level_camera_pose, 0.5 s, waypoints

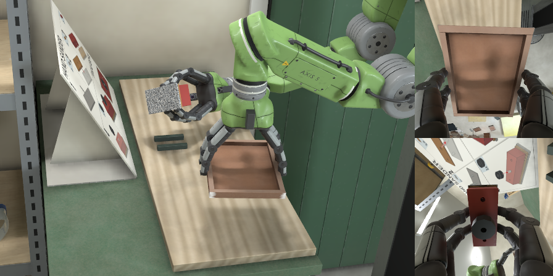R -34 719 1355, -77 -15 -62, 22 85 -48, 39, tips 18 -27 146, 18 27 146, -18 28 146, -18 -27 146. L 107 704 1078, 0 100 0, 100 0 6, 126, tips 19 74 146, 18 -71 147, -18 -71 147, -18 73 146. Base. Camera 870, 3 52 86, 100 -6 0
R491680589423485438522585452039t500500500i500500500m500500500r500500500 L527676519500600500600500506126t500500500i500500500m500500500r500500500 B500500500

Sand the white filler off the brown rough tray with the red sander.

R498677567469481407511597477024t500535484i500453474m500453474r500547473 L527676520500600500600500507114t500463505i499566497m499567497r499428497
